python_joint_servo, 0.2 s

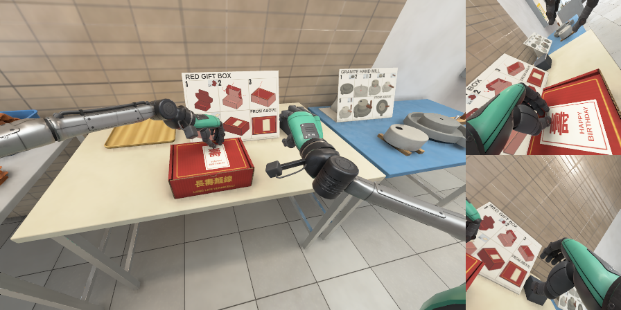R joints 19 71 -24 139 161 62 -100, 535 -261 207, 78 -14 -61, 61 -3 79, 50, tips 15 14 125, 21 79 126, 4 80 126, -12 80 122, -27 81 110. L joints 101 20 -103 70 117 -30 -27, 629 -71 110, 13 -22 -97, -44 86 -25, 7, tips 15 -36 124, 21 -58 125, 4 -58 126, -12 -59 122, -28 -61 109. Torso joints 212. Base. Head -12 32. Camera 159 -19 469, 73 -18 -66, -21 -98 3
right.servo_j([0.333, 1.236, -0.427, 2.426, 2.808, 1.074, -1.745])
right.gripper.move(0.050)
right.move_thumb(0.015, 0.014, 0.125)
right.move_index(0.021, 0.079, 0.126)
right.move_middle(0.004, 0.080, 0.126)
right.move_ring(-0.012, 0.080, 0.122)
right.move_little(-0.027, 0.081, 0.110)
left.servo_j([1.770, 0.353, -1.795, 1.230, 2.035, -0.523, -0.474])
left.gripper.move(0.007)
left.move_thumb(0.015, -0.036, 0.124)
left.move_index(0.021, -0.058, 0.125)
left.move_middle(0.004, -0.058, 0.126)
left.move_ring(-0.012, -0.059, 0.122)
left.move_little(-0.028, -0.061, 0.109)
torso.move(0.212)
base.move(0.000, 0.000, 0.000)
head.move(-0.210, 0.557)

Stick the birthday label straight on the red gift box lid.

right.servo_j([0.334, 1.235, -0.427, 2.422, 2.809, 1.070, -1.745])
right.move_index(0.021, 0.080, 0.126)
right.move_middle(0.004, 0.080, 0.125)
left.servo_j([1.761, 0.351, -1.798, 1.227, 2.031, -0.516, -0.478])
left.gripper.move(0.008)
left.move_thumb(0.015, -0.035, 0.125)
